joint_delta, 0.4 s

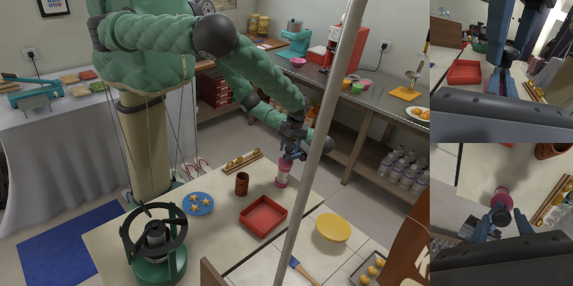R joints 104 2 -131 92 -75 50 143, 725 151 206, 0 0 -100, -89 -45 0, 50. L joints 23 21 -18 78 -66 100 -87, 724 150 161, -38 -92 -3, -92 38 0, 9. Torso joints 861. Camera 1150 -812 956, -53 61 -59, 74 67 2

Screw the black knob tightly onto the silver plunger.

R424553604499399602034500 L500500501500501501500491
